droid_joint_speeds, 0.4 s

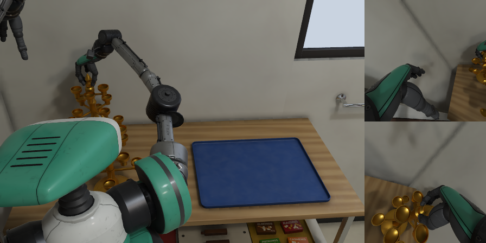R joints 118 34 -82 44 103 -76 -25, 699 -250 303, 3 1 -100, 80 60 3, 19, tips 16 29 124, 24 62 125, 7 64 125, -10 43 56, -22 42 51. L joints 156 -3 -81 41 83 -113 54, 478 -4 587, 11 3 -99, -95 -28 -12, 96, tips 15 12 123, 21 -106 124, 4 -106 125, -13 -107 122, -28 -104 102. Torso joints 187. Base. Camera -484 89 967, 68 -44 -58, -54 -84 1

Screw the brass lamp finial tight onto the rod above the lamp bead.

[0.05, 0.11, -0.12, 0.30, -0.22, 0.10, 0.61, 0.95, 0.000, 0.000, 0.000, 0.001, 0.003, 0.001, 0.000, 0.000, 0.000, 0.000, 0.000, 0.000, 0.000, 0.000, 0.000, 0.00, 0.00, 0.00, 0.00, 0.00, 0.00, 0.00, 0.00, 0.000, 0.000, 0.000, 0.000, 0.000, 0.000, 0.000, 0.000, 0.000, 0.000, 0.000, 0.000, 0.000, 0.000, 0.000, 0.000, 0.000, 0.000, 0.000]
